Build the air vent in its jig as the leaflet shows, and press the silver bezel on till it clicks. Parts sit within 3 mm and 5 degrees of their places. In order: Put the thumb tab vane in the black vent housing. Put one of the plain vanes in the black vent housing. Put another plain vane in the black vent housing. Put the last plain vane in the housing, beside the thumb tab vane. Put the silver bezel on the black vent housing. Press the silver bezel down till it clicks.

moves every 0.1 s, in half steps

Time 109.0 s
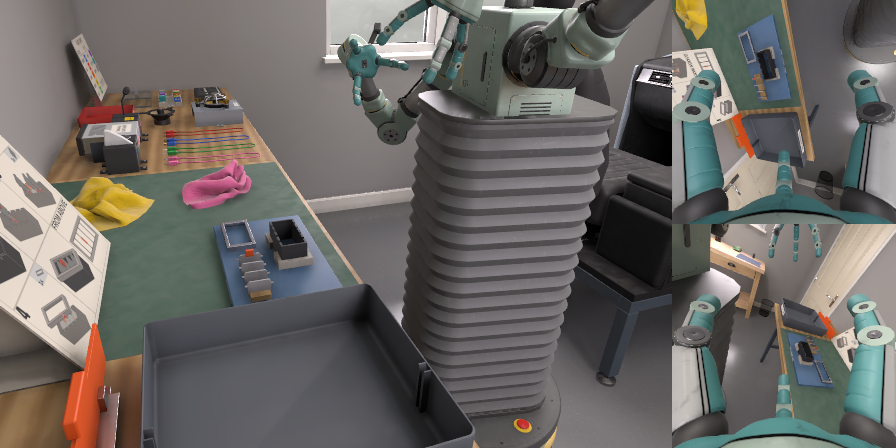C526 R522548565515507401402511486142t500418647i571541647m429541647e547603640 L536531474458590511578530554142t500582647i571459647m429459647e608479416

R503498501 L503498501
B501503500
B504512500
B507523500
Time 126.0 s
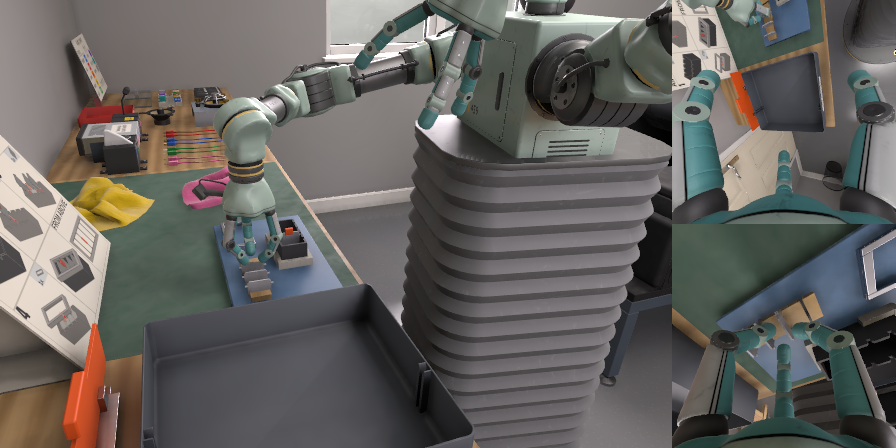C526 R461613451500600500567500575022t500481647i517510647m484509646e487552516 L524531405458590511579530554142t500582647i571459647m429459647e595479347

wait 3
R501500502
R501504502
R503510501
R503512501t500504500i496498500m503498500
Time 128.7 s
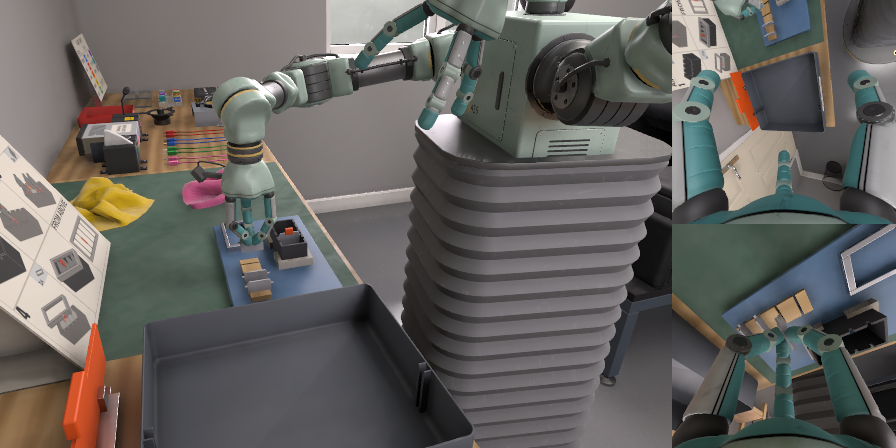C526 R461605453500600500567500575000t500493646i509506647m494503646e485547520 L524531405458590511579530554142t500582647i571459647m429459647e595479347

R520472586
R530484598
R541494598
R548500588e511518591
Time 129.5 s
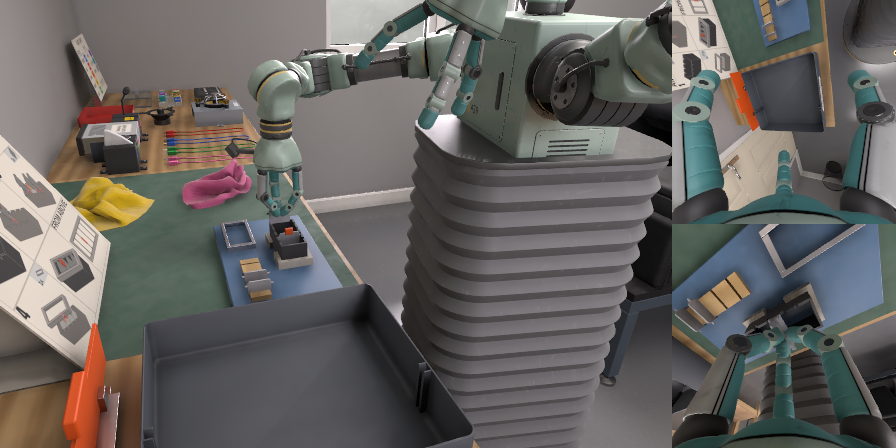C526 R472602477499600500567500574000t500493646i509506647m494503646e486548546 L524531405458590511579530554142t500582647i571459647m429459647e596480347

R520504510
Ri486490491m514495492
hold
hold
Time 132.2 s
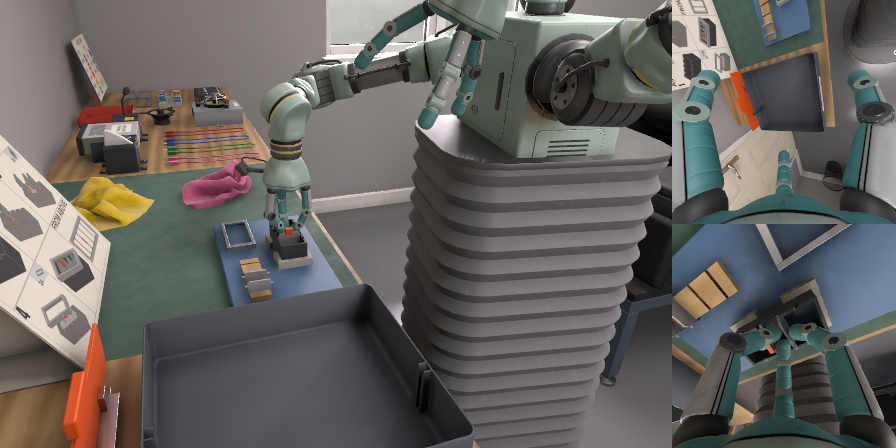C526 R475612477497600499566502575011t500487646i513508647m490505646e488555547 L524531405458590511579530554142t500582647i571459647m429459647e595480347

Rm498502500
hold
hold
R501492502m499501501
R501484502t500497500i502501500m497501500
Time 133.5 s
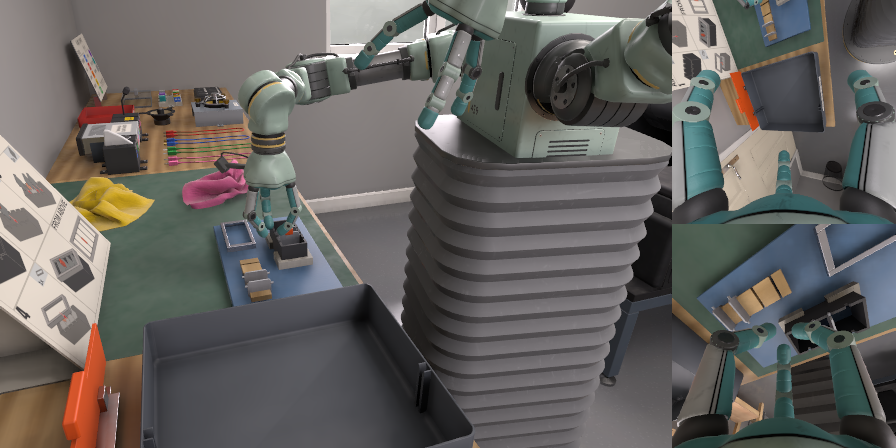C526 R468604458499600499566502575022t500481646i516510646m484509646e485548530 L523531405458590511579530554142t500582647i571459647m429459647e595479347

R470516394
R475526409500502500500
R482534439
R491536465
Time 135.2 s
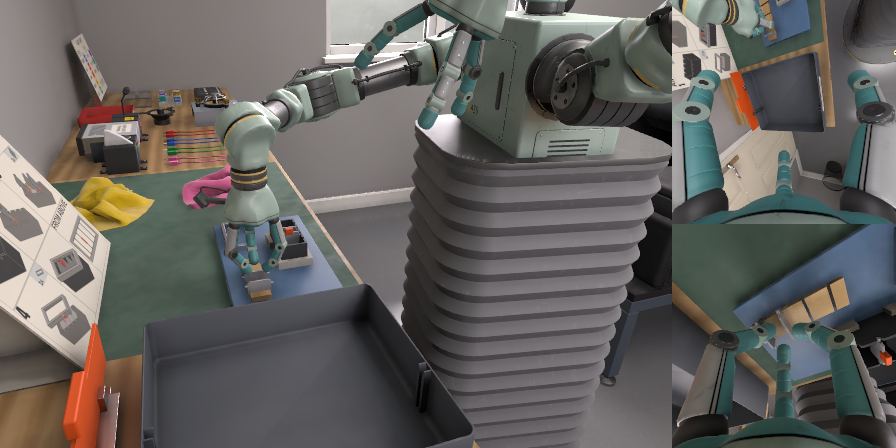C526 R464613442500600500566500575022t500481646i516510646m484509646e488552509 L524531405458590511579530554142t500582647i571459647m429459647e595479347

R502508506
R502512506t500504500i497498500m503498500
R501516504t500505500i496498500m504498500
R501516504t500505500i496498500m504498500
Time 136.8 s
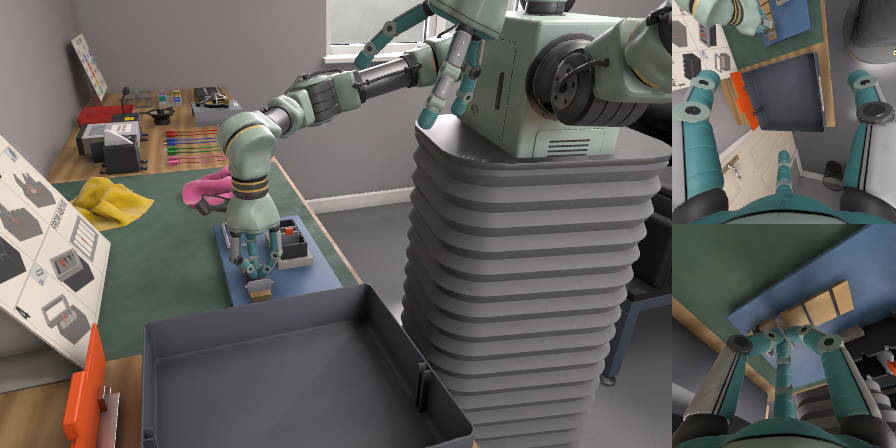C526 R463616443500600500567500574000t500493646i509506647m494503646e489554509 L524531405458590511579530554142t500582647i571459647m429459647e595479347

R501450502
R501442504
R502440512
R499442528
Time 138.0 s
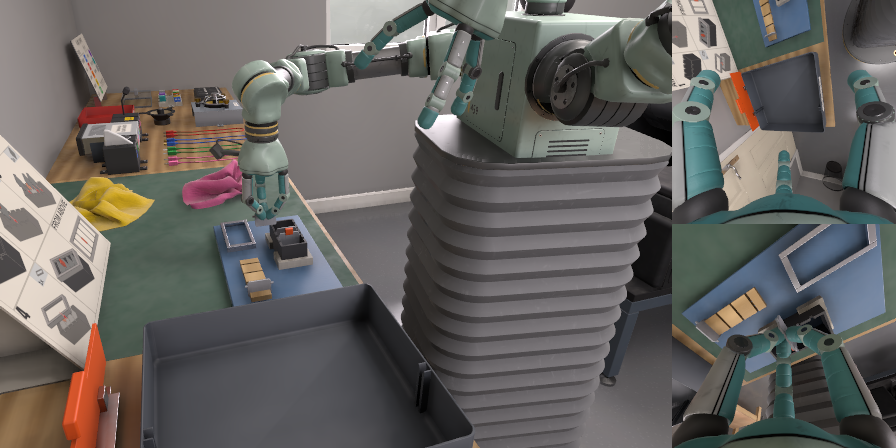C526 R465601471498600504567498574000t500493646i509506647m494503646e485544539 L524531405458590511579530554142t500582647i571459647m429459647e595479347

R537504574507500502500
R539506548507500502500
R535506529
R526506515504500501500
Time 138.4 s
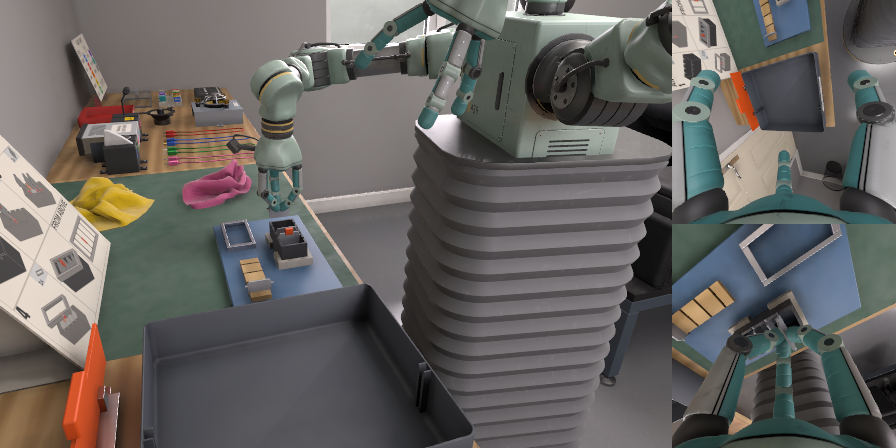C526 R471602483496600508567496574000t500493646i509506647m494503646e486544547 L524531405458590511579530554142t500582647i571459647m429459647e596480347

hold
R509502503
hold
hold
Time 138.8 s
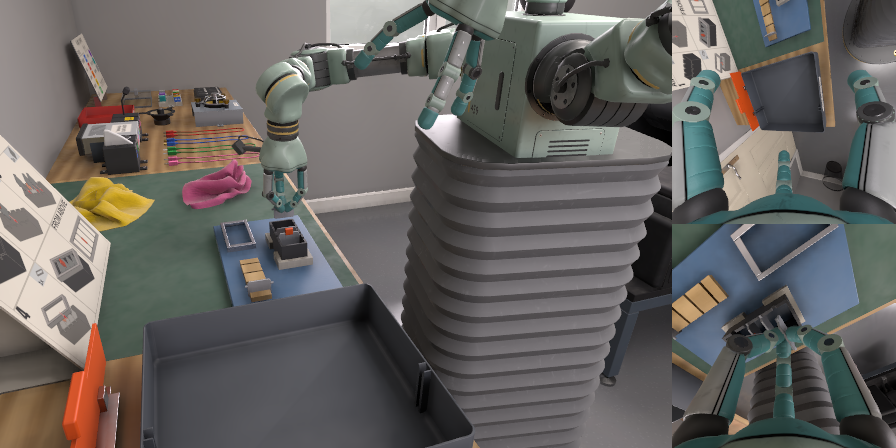C526 R473603483496599509567496574000t500493646i509506647m494503646e486545547 L523531405458590511579530554142t500582647i571459647m429459647e595480347

Ri486490491
hold
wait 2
R500500500
R500504500499498503500
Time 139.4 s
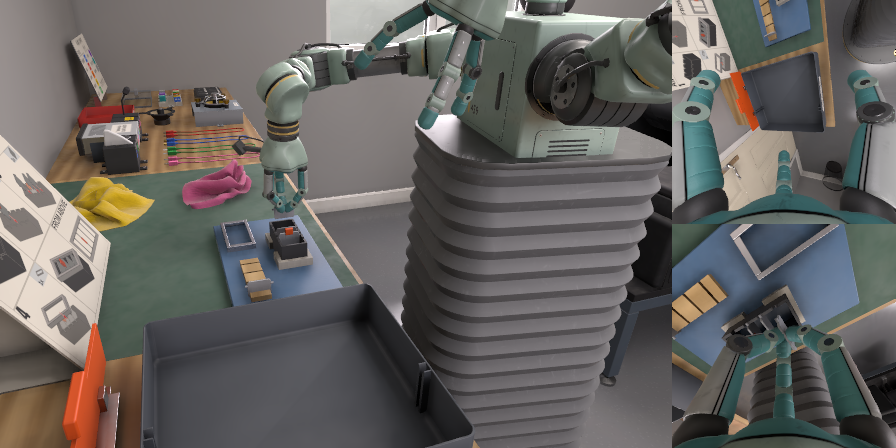C526 R473603483496599509567495574000t500493646i509505647m494503646e486545547 L524531405458590511579530554142t500582647i571459647m429459647e595480347

R500512500
R500516500499496504500
R500522500
R501522502499498503500
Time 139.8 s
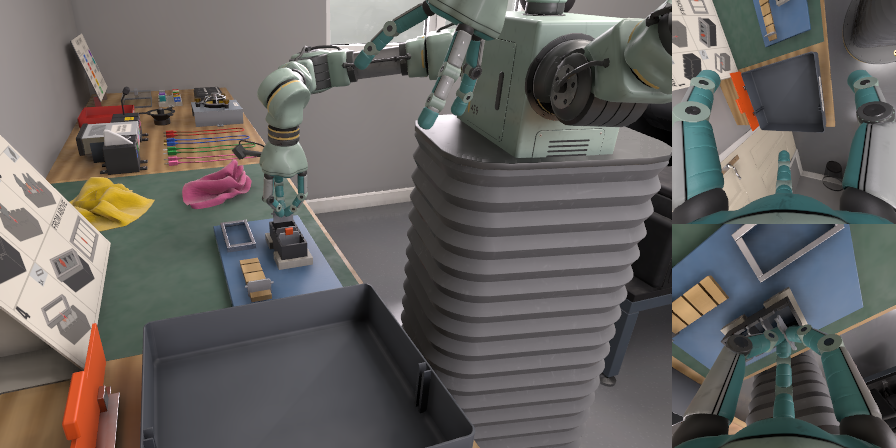C526 R472605483494599509566497575000t500493646i509505647m494503646e487546547 L524531405458590511579530554142t500582647i571459647m429459647e595480347

R503524501499498503500
R501524502
R503522501
R503518501e504522499
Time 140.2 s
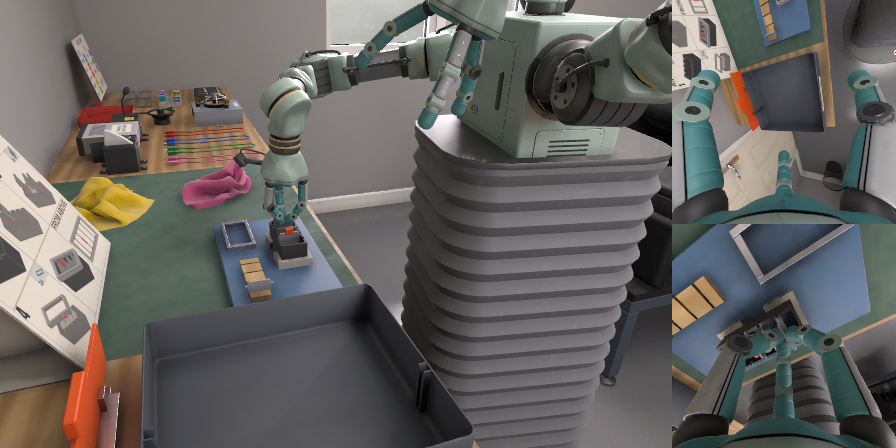C526 R472609483494599509565498576000t500493646i509505647m494503646e487549547 L524531405458590511579530554142t500582647i571459647m429459647e595480347

R503512501
R501510502t500507496i489492493m510495494
R501506504t500503499i496497498m503498498
R501504504t500499500i501500500m499500500
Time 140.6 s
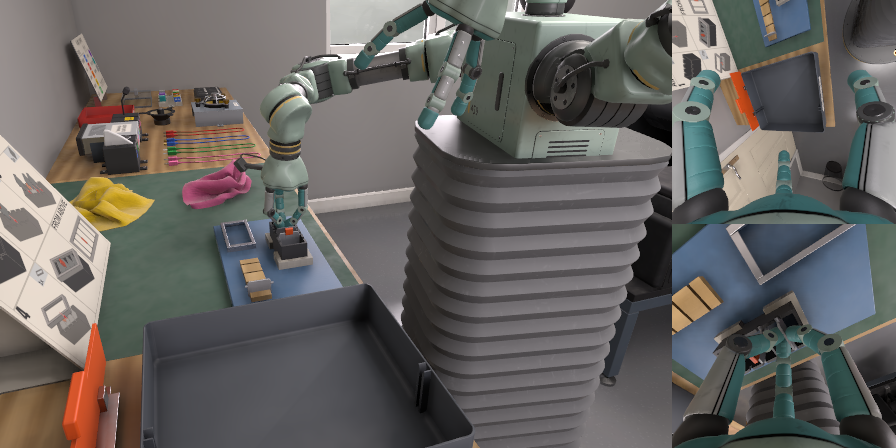C526 R472612483493599508565498576001t500493647i509505647m494503646e487552547 L524531405458590511579530554142t500582647i571459647m429459647e596480347

R503498503t500498500i502501500m498501500
R503492501t500497500i502502500m498502500
Rt500496500i503502500m497502500
Rt500495499i503502499m496503500
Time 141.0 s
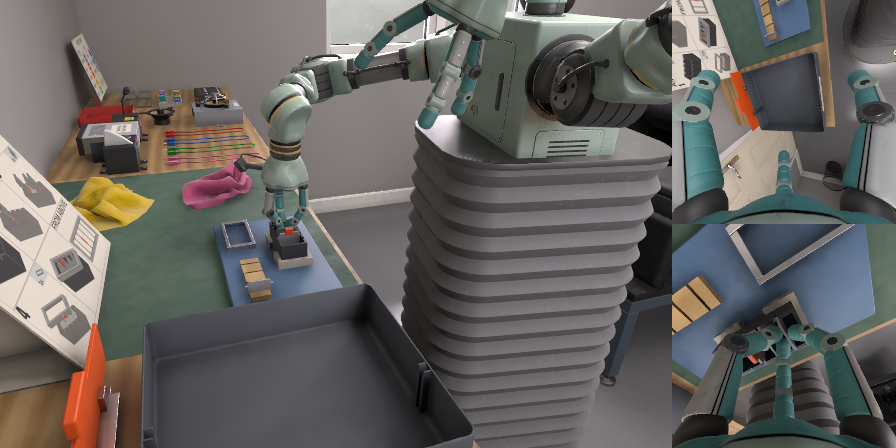C526 R472612483493599508565498576008t500489647i512507647m491505646e487551547 L524531405458590511579530554142t500582647i571459647m429459647e596480347

Rt500497500i501500500
Rt500498500
Ri499499500
hold
R501494504
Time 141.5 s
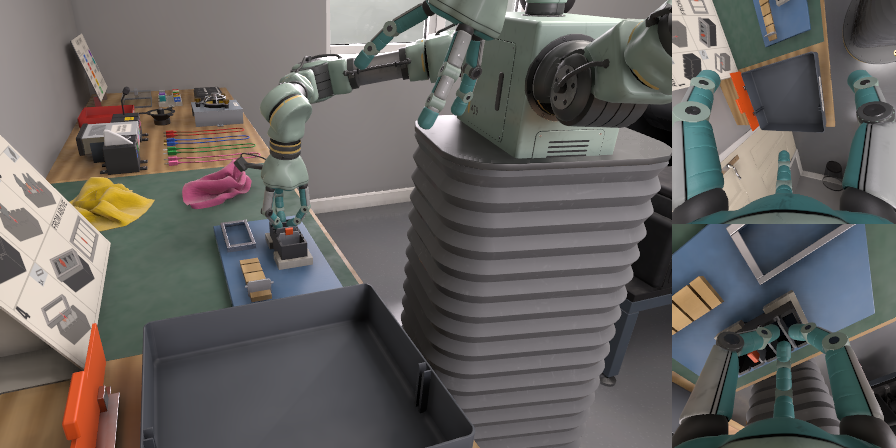C526 R472611483493599508565498576013t500486646i513507647m488507646e487551547 L524531405458590511579530554142t500582647i571459647m429459647e596480347

R501488504
R503478501t500498500i501501500m498502501
R502468499
R501462489500494500500t500496500i504502500m496502500
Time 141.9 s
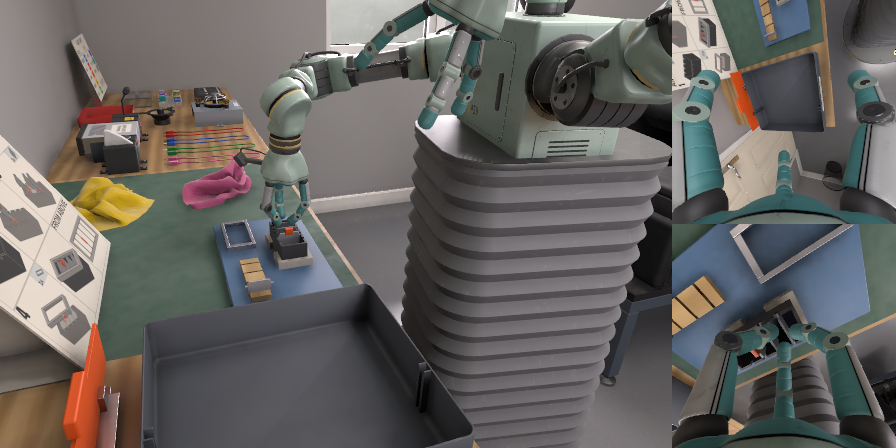C526 R472609483493599508565498576016t500484646i513508647m487508647e487549547 L524531405458590511579530554142t500582647i571459647m429459647e596480347

R498462475499486498500
R495468459499476498500i502501500m498501500
R494478443499468496500
R490488425499460496500
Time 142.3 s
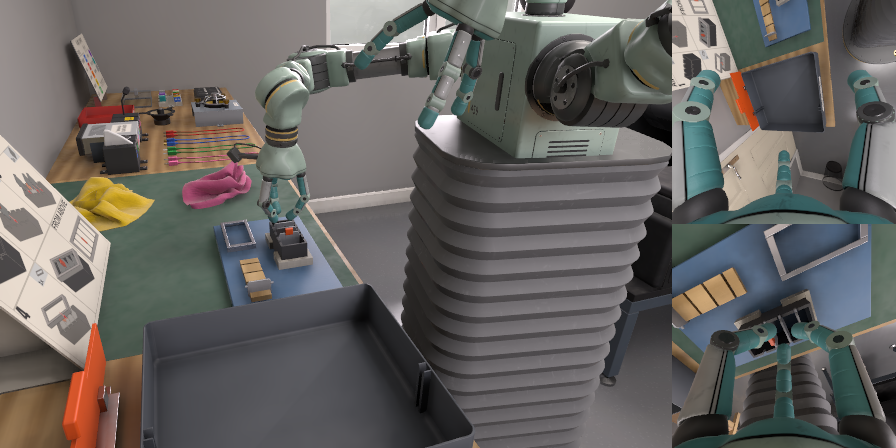C526 R472604477494600508556497583022t500481646i516509647m484509647e485545542 L524531405458590511579530554142t500582647i571459647m429459647e596480347

R488494413498456494500
R488496405498452494500
R486496399497452497500
R487498397497452497500e504494402
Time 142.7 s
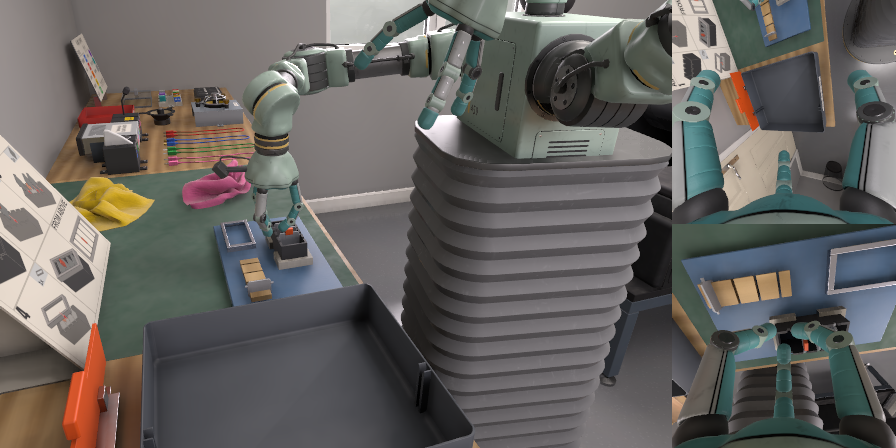C526 R469604462495600506533496594022t500481646i516509647m484509647e484543528 L523531405458590511579530554142t500582647i571459647m429459647e596480347

R488498399497452497500e508500396
R487500403497452497500e513498403
R490504411496452495500
R490514423496452495500
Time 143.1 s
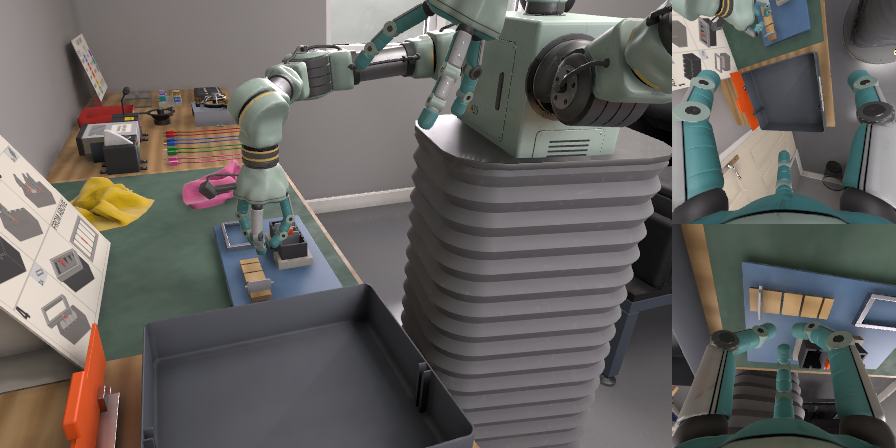C526 R467604445497600503507497600022t500481646i516509647m484509647e486542512 L524531405458590511579530554142t500582647i571459647m429459647e595479347

R492522437497452497500
R494530456497454497500
R498536475497456497500
R501534489497464497500
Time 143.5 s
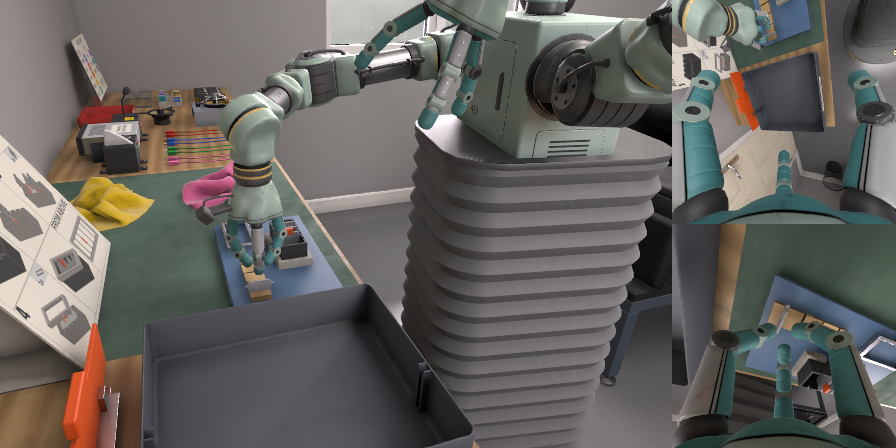C526 R466609437499600501481499598022t500481646i516509647m484509647e488543503 L524531405458590511579530554142t500582647i571459647m429459647e595479347

R501528497497474499500
R501518502499484498500
hold
R503502501500496500500
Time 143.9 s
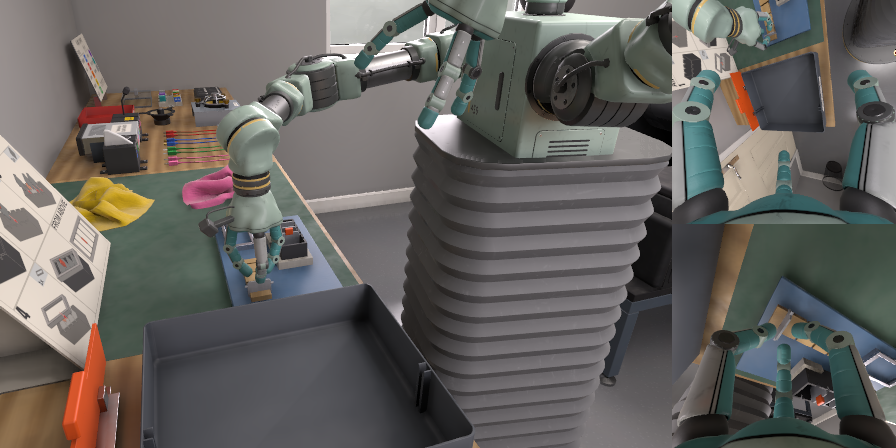C526 R466613436500600501469499595022t500481646i516509647m484509647e489545502 L524531405458590511579530554142t500582647i571459647m429459647e595479347

R503500501
hold
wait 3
R501500504
R502502506
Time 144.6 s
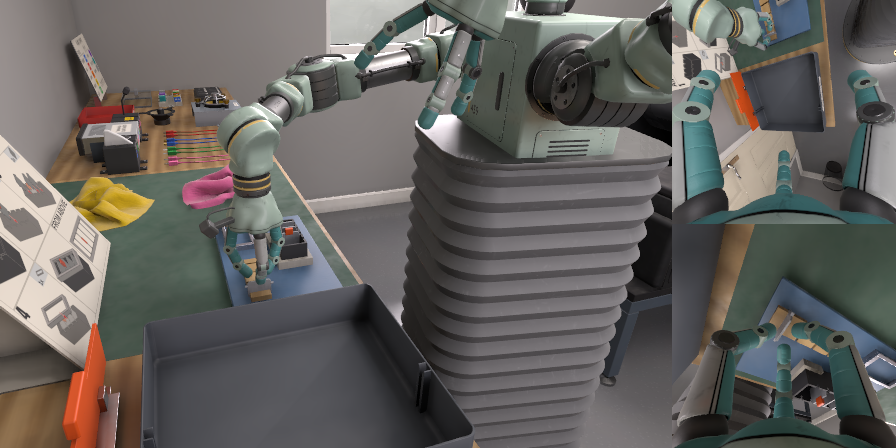C526 R466613436500600501469499595022t500481646i516509647m484509647e489546502 L524531405458590511579530554142t500582647i571459647m429459647e595479347

R502508506
R502512506498500501500t500504500i496498500m504498500
R503514503t500505500i495497500
R503514503t500505500m505497500
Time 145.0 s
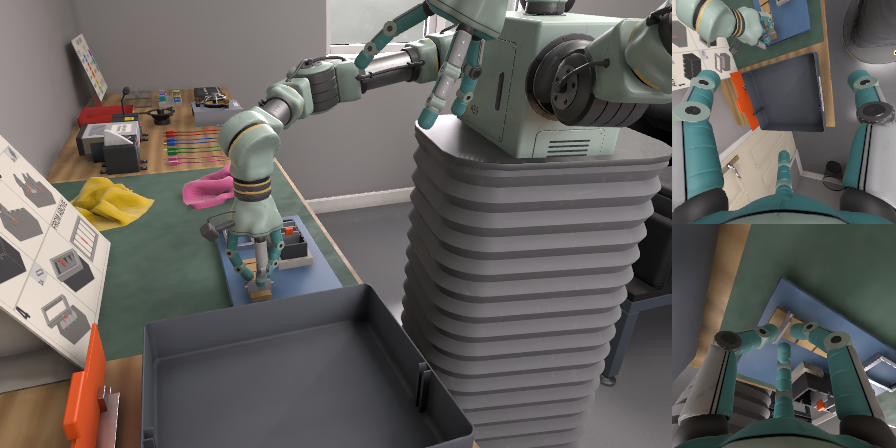C526 R465615436500600500469500595018t500483647i515508647m485508647e489547503 L524531405458590511579530554142t500582647i571459647m429459647e595479347

R503512503t500505500i495497500m505497500
R501510504t500505500i495497500m505497500
Rt500505500i495497500m505497500
Rt500499500i499499500m505497500
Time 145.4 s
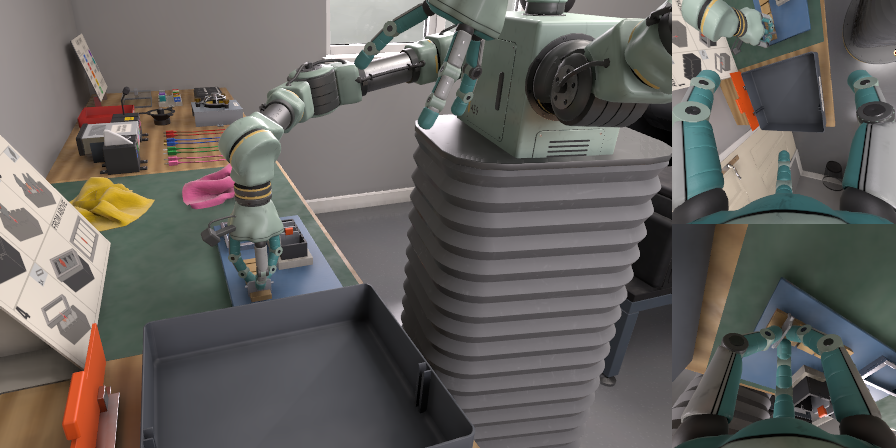C526 R465617436500600500469500595005t500489647i509505647m491506647e489548503 L524531405458590511579530554142t500582647i571459647m429459647e595479347

Rt500501499i498498499m504497499
Rt500506497i494496496m505496496
R503498501t500511495i489493493m509494493
Rt500513494i486492491m512492491
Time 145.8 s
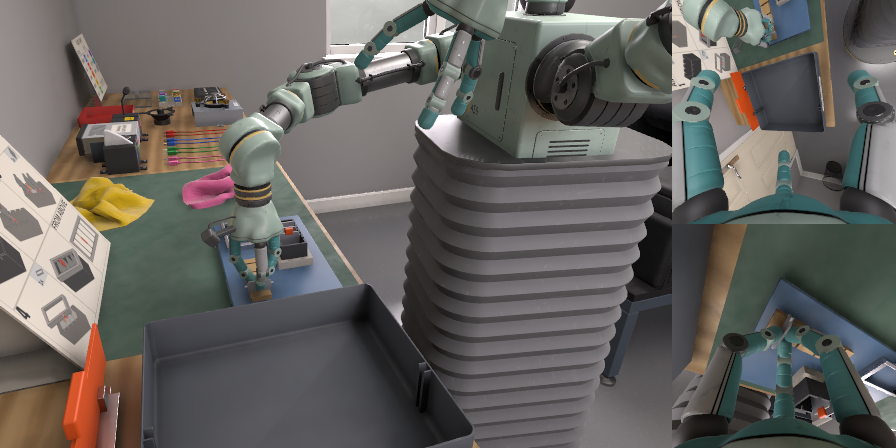C526 R465618436500600500469500595002t500490646i507505646m494504646e489549503 L524531405458590511579530554142t500582647i571459647m429459647e595479347

R503494501
R503486503
R503474503i488491492
R503462503
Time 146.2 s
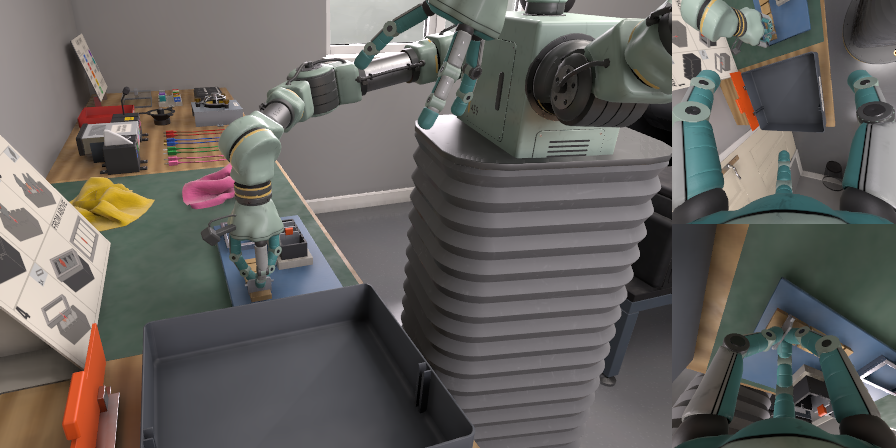C526 R466616436500600500469500595000t500491646i506505646m494505646e489548503 L524531405458590511579530554142t500582647i571459647m429459647e595479347

R501452502
R501444504
R501440510
R499440521e492472520
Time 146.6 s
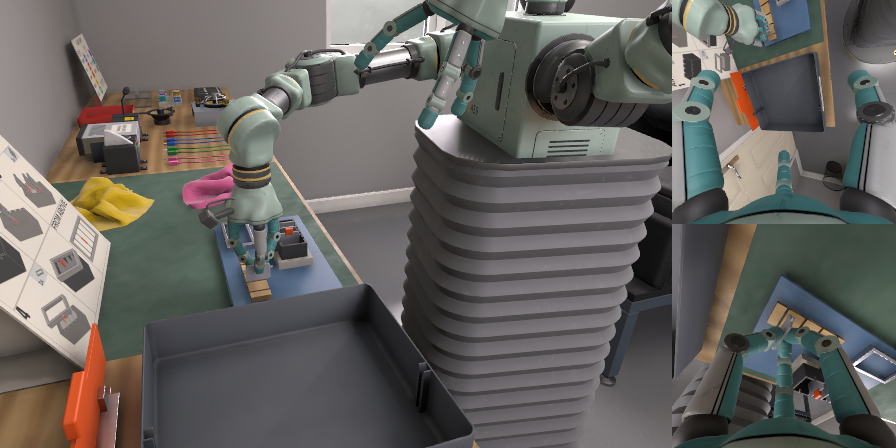C526 R465608437500600500469500595000t500491646i506505646m494505646e488542504 L524531405458590511579530554142t500582647i571459647m429459647e595479347

R500448540497500499500
R503460560
R511472578495500497500
R518484593495500497500
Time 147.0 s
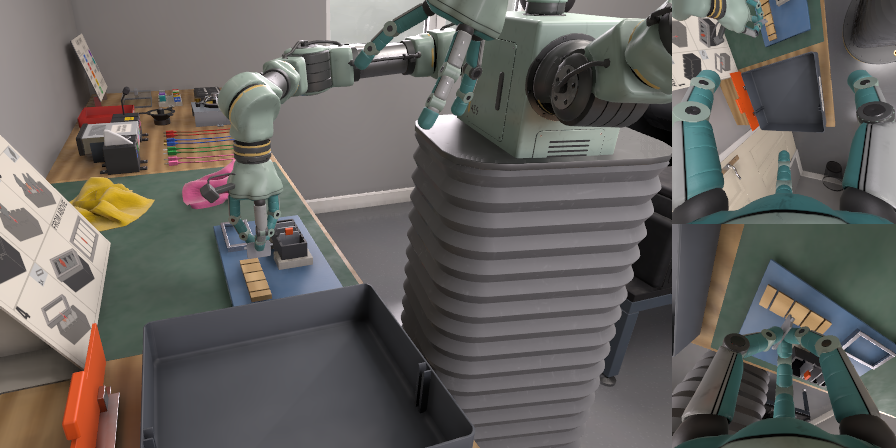C526 R466602444500600498469502595000t500491646i506505646m494505646e485539513 L524531405458590511579530554142t500582647i571459647m429459647e595479347

R526492599495500497500
R532496599495500497500
R536498591493500498500
R540500577492500496500
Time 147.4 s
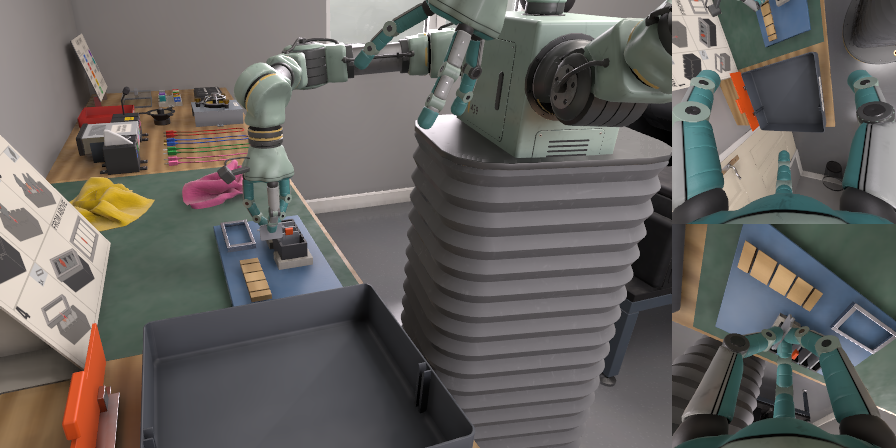C526 R469601458501600496469505595000t500491646i506505646m494505646e484540532 L524531405458590511579530554142t500582647i571459647m429459647e595479347

R541504560
R541506541495500497500
R533506525495500497500
R526506515
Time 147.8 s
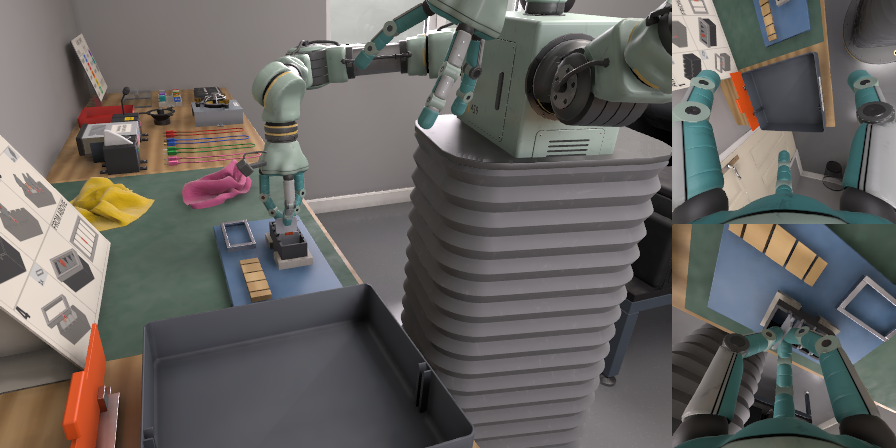C526 R476602467502600492469509595000t500491646i506505646m494505646e485543542 L524531405458590511579530554142t500582647i571459647m429459647e595480347

hold
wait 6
Ri489491492m511491492
hold
hold
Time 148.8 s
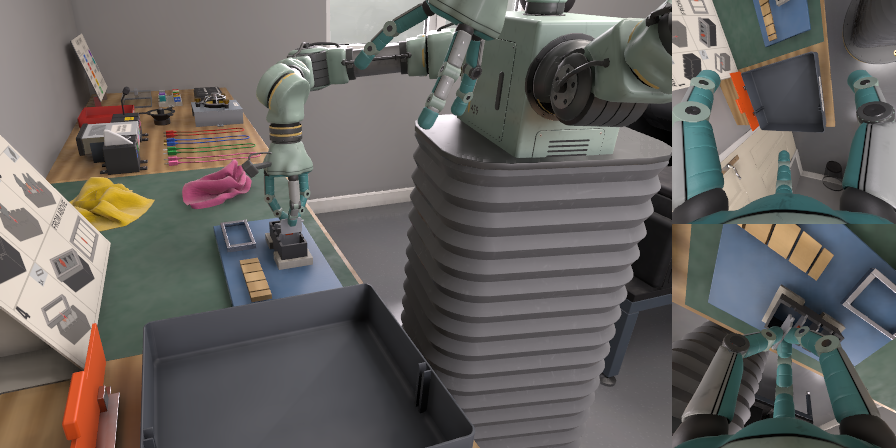C526 R478603468503600491469510594000t500490646i506504646m494504646e485544543 L524531405458590511579530554142t500582647i571459647m429459647e595479347

R503500501499500503500
R504506501
R504512501497500505500
R503518501
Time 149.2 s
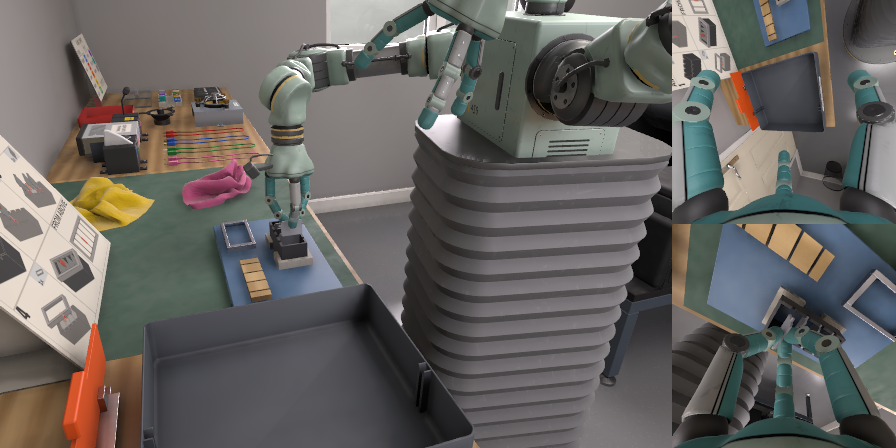C526 R478604468501599490468510594000t500490646i506504646m494504646e486544543 L524531405458590511579530554142t500582647i571459647m429459647e595479347

R503522503
R503524503499500503500
R503526503
R503524501
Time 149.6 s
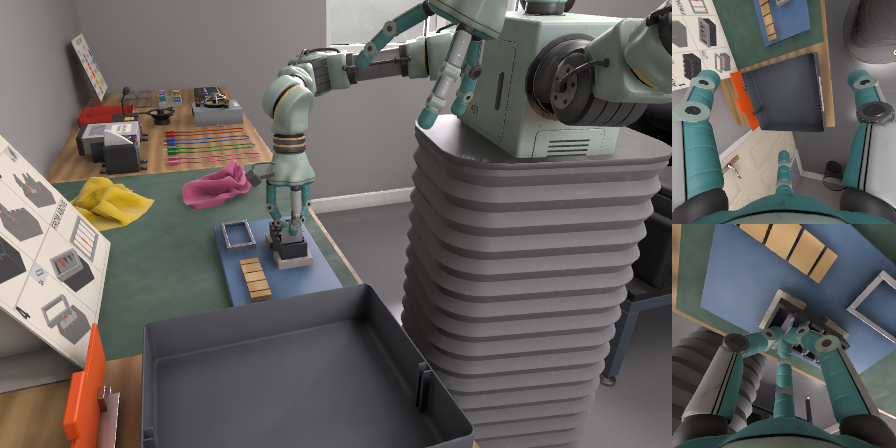C526 R478608468500599489468510594000t500490646i506504646m494504646e486547544 L524531405458590511579530554142t500582647i571459647m429459647e595479347

R503522501e504522499
R503518501e503520497
R501514502e503518497
R501510502t500509495i492493495m508493495
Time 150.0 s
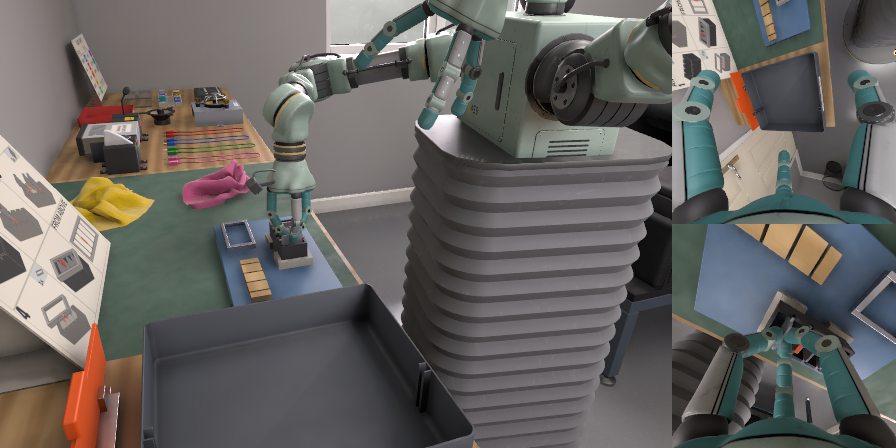C526 R478611468500599489468510594000t500490646i506505646m494504646e487550544 L524531405458590511579530554142t500582647i571459647m429459647e595480347

Rt500503498i497498498m503498498
R503504503t500499500i501500500m499500500
R503498503t500498500i502501500m498501500
R503494503t500497500i503501500m497501500
